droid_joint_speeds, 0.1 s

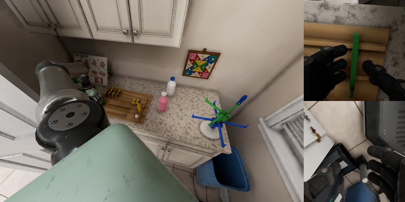R joints 12 29 -122 48 4 -17 27, 60 -326 559, -1 0 -100, 0 100 0, 40, tips 0 -30 145, 23 28 146, 0 28 146, -23 28 146. L joints 84 92 -124 48 -64 28 -10, 179 800 1012, -5 -10 -99, -49 87 -6, 22, tips 0 21 145, 23 -19 147, 0 -19 147, -23 -19 147. Torso joints 940. Base. Head 45 48. Camera 108 58 1665, 47 47 -74, 70 -71 0

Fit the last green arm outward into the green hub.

[0.00, 0.00, 0.00, 0.00, 0.00, 0.00, 0.00, 0.68, 0.000, 0.000, 0.000, 0.000, 0.000, 0.000, 0.000, 0.000, 0.000, 0.000, 0.000, 0.000, 0.00, 0.00, 0.00, 0.00, 0.00, 0.00, 0.00, 0.83, 0.000, 0.000, 0.000, 0.000, 0.000, 0.000, 0.000, 0.000, 0.000, 0.000, 0.000, 0.000, 0.000, 0.000, 0.000, 0.00, 0.00, 0.00]
